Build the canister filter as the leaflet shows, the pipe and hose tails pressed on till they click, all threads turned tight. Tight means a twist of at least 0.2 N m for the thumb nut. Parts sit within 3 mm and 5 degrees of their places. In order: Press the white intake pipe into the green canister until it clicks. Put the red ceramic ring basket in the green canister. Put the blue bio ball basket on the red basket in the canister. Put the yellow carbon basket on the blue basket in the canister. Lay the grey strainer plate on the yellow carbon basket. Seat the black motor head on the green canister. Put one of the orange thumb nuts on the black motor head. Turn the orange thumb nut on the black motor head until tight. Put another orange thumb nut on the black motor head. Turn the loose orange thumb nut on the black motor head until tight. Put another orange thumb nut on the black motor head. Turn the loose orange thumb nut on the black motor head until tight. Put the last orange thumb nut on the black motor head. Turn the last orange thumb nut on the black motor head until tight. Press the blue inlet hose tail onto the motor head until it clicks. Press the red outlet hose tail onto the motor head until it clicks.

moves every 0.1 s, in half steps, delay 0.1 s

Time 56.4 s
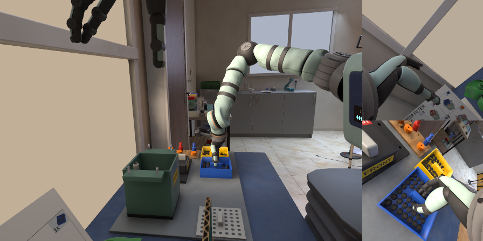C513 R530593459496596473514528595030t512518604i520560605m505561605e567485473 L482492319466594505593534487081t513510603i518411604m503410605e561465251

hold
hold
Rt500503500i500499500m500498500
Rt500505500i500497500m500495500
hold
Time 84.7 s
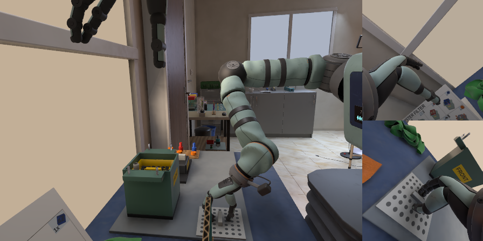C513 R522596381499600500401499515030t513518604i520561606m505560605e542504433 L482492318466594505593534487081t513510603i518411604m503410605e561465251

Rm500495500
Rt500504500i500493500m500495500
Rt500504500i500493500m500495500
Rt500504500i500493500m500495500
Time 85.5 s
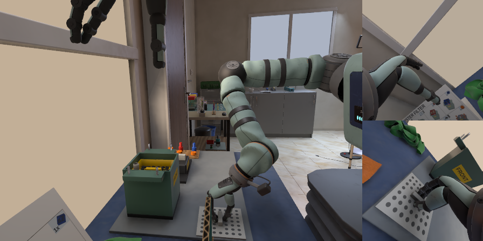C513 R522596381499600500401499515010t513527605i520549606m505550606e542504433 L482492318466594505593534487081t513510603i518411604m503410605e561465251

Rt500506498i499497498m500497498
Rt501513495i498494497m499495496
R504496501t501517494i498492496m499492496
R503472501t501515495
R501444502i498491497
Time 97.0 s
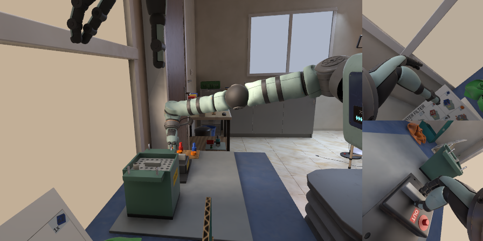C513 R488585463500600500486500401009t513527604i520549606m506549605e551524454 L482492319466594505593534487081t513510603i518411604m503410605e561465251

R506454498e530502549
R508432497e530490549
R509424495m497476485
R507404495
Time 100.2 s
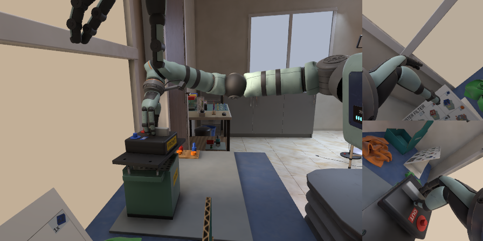C513 R477540403497600498473497404009t516527604i521549606m506548605e548514452 L482492319466594505593534487081t513510603i518411604m503410605e561465251

hold
R504492499501494504500t505544469i494472484m499480486
R506492498501488510500
R506492498502484512500t499544470m499485490
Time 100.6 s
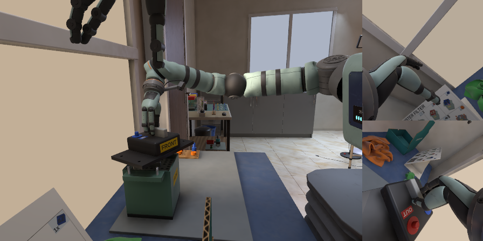C513 R477540403495600498477497403007t523527604i520550606m504543603e548514452 L482492319467594505593534487081t513510603i518411604m503410605e561465251

R504492501501486510500i494471483
R504492501502492506500t495542471i494470483m499488492
hold
Rt493542471
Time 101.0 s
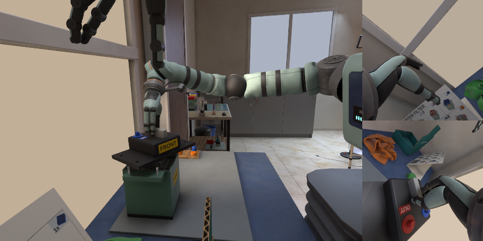C513 R477540403489599499485497401005t525528603i520550607m505542603e548515452 L482492319467594505593534487081t513510603i518411604m503410605e561465251

hold
hold
Rt492542471i493471483m498488492
hold
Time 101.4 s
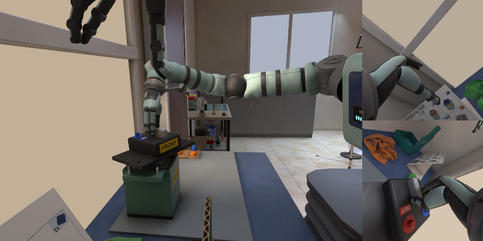C513 R477540403489599499485497401006t525528604i520550607m505542603e548515452 L482492319467594505593534487081t513510603i518411604m503410605e561465251

R504492499t491543471
hold
hold
Rt493543470i493472484
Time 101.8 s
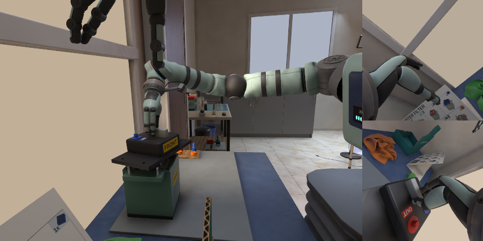C513 R477540403489599499485497401008t521527604i521550606m506546604e548515452 L482492319466594505593534487081t513510603i518411604m503410605e561465251

hold
R506490500500494500500i493474486m497481489
R504490501499484503500t503543471i493476487m497478487
R504492501499480503500t510541473i494479488m496475485
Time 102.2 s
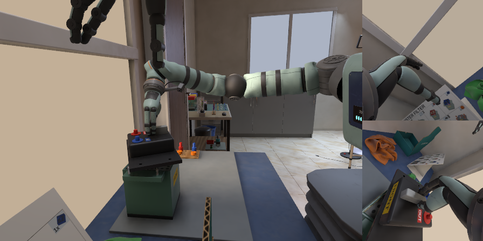C513 R477540403489599498488497401006t501529602i520544604m507551606e548515451 L482492319466594505593534487081t513510603i518411604m503410605e561465251

R504492501499478504500t517539476i496485491m496474484
R503492501499478504500t521538477i496488493m497473483
R503492501499478504500
R504492499500478506500t523539476i497488493
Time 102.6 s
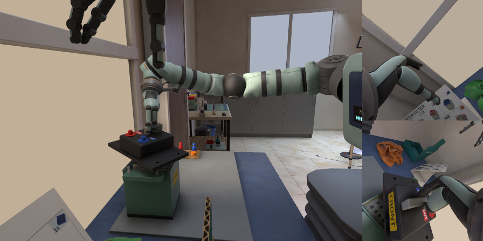C513 R476540403488599494505494400001t496531600i519539603m507551606e547514448 L482492319466594505593534487081t513510603i518411604m503410605e561465251

R504492499500478506500
R504492501501484504500t524539474i496487492m497473481
R504492501
R504492501501498502500t526540473i497486491m497472481
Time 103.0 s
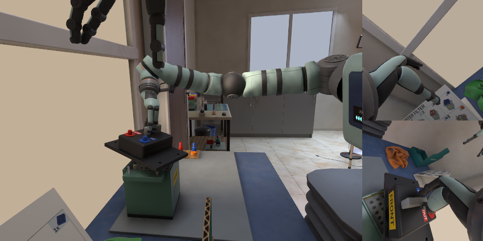C513 R476540403486599491518494402002t497531601i519540603m506551606e545513444 L482492319467594505593534487081t513510603i518411604m503410605e561465251

hold
Rt527541472
R504492501503502501500
R506492500503506501500t526542470i496484490m497472480
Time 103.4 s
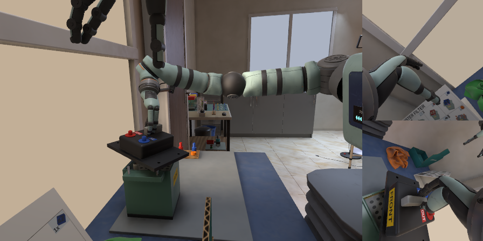C513 R476540403486599492519494402005t499529602i519542604m506551606e545512443 L482492319466594505593534487081t513510603i518411604m503410605e561465251

R506492500501512502500
R508490497499516503500t525543469i496481489
R509490497499520503500
R509490497501524502500i494477487
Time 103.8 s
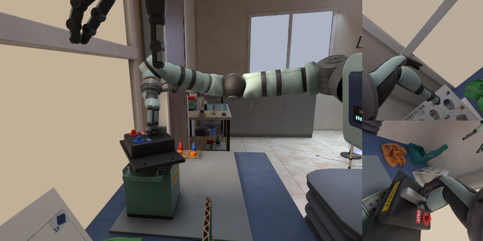C513 R477540402485599493509495401008t507528603i521546605m506550606e546514447 L482492319467594505593534487081t513510603i518411604m503410605e561465251

R509492497500526500500t517544468i494474485m498474482
R508492497498528501500t510544468i494471483m499478484
R509492497498528501500t501544470i494470482m499486490
R509490497500528500500t490536476i494469481m500498500
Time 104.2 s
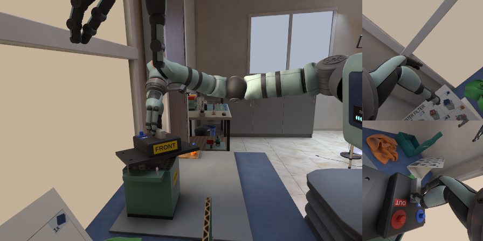C513 R478540402483599497489495401000t535536599i519549606m504529593e549517453 L482492319466594505593534487081t513510603i518411604m503410605e561465251

R508490497500528500500t487535476i495470484m500501504
R507492495498528501500
R507492495498528501500i494470485m499497499
R508490497500528500500t486535475i494469484m499496498
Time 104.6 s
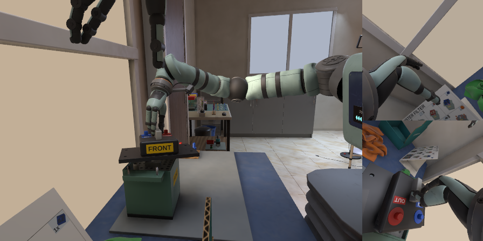C513 R478539401482598500465494406000t536537599i518549607m504529595e552518458 L482492319467594505593534487081t513510603i518411604m503410605e561465251

R508490497500526500500
R508492497500524500500
R506492498499522498500e502490506
R506492498497520499500t487537474i493468483e502488506
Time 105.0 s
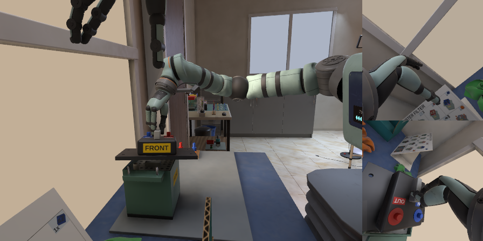C513 R479539400483598504450494414000t536537600i519549607m503525594e554517460 L482492319467594505593534487081t513510603i518411604m503410605e561465251

R504490499498516501500
R504490499500512500500
R504492499500508500500
hold
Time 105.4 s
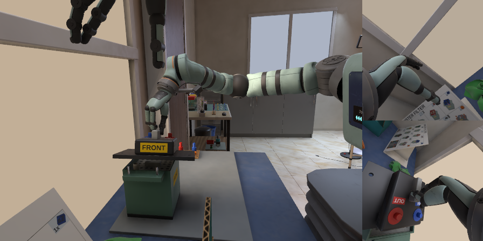C513 R479539400484599505440494420000t536537600i519549607m503525594e554515462 L482492319466594505593534487081t513510603i518411604m503410605e561465251

R504492501
hold
hold
R503492503
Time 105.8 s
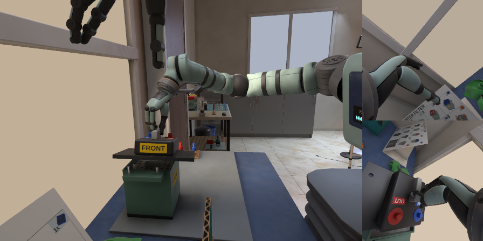C513 R479539400483598505440494421000t536537600i519549607m503525594e554515462 L482492319467594505593534487081t513510603i518411604m503410605e561465251

R501492508
R496492514
R491494518
R490494520
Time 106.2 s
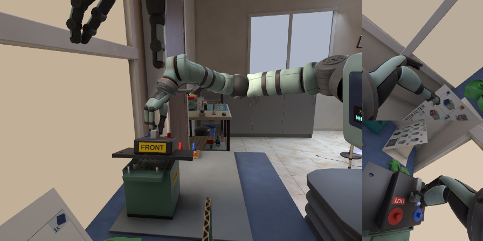C513 R478539402483598505440494421000t536537600i519549607m503525594e554515462 L482492319466594505593534487081t513510603i518411604m503410605e561465251

R490494520
R493494517
R494494515
R497496510
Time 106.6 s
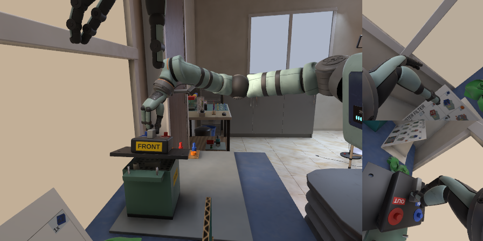C513 R475540406484599505440494420000t536537600i519549607m503525594e555516462 L482492319467594505593534487081t513510603i518411604m503410605e561465251

R501502502
R502504495
R503504490
R502504489
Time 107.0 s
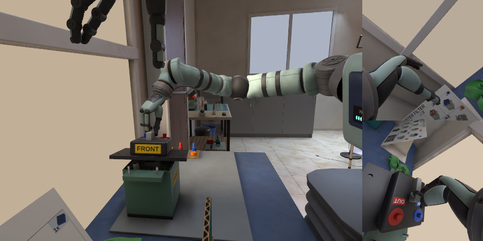C513 R474542407484599505440494420000t536537600i519549607m503525594e554517462 L482492319466594505593534487081t513510603i518411604m503410605e561465251

R502504489
R503504490500500500500
R502504493
hold
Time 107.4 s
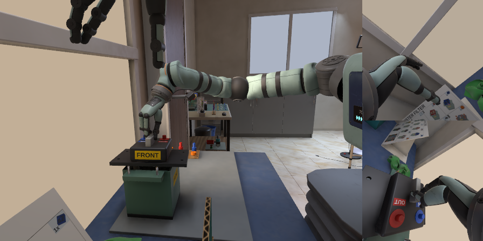C513 R474544404484599506440495420000t536537600i519549607m503525594e554518460 L482492319466594505593534487081t513510603i518411604m503410605e561465251

R504494499
hold
hold
R503500501t491531481i496473488
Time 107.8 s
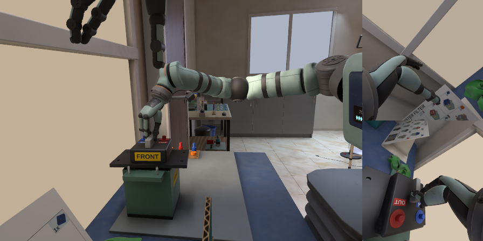C513 R474545404484599506440495420000t536537600i519549607m503525594e553518460 L482492319466594505593534487081t513510603i518411604m503410605e561465251

Rt496511496i499491497
R504496501t500499500i500501500m500501500
Rt499498500m500502500
Rt499498500i500501500m501503501
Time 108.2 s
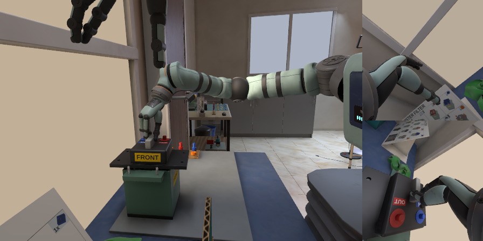C513 R474545404484599505440495420000t538536600i519551607m503526593e553518460 L482492319466594505593534487081t513510603i518411604m503410605e561465251

Rt498498500i500502500m501503501
Rt497494501i499505499m501509504
Rt488486504i500511498m501521508
Rt480477505i501515497m501525509
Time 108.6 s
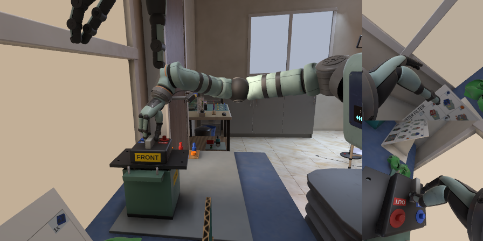C513 R474545404484599505440494421003t535529601i518555606m504535597e553518460 L482492319466594505593534487081t513510603i518411604m503410605e561465251

Rt479476503i501509498m501524507
Rt475481500i501503500m501517504
Rt486494499
Rt496505500i501498501m500505501
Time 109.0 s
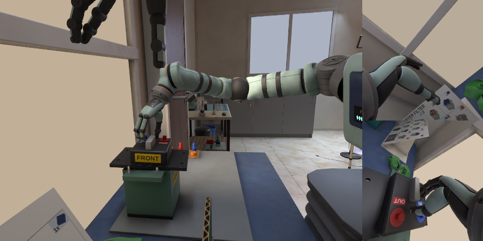C513 R474545404484599505440494421042t511507604i519564605m505559604e553518460 L482492319466594505593534487081t513510603i518411604m503410605e561465251

Rt504509501
R503496501500502500500m500502501
R504498499497516499500m500501500
R504498499497530497500t501502500
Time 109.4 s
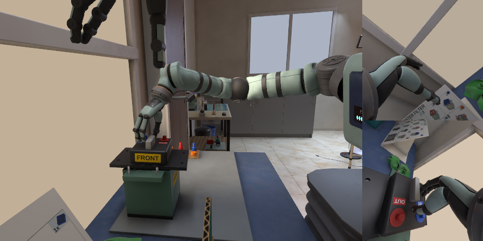C513 R474545404484599505438494422035t512515605i520563606m505562605e553518460 L482492319466594505593534487081t513510603i518411604m503410605e561465251

R504498499496536495500
R506498498494536496500
R506498498494536496500
R506498498496536495500
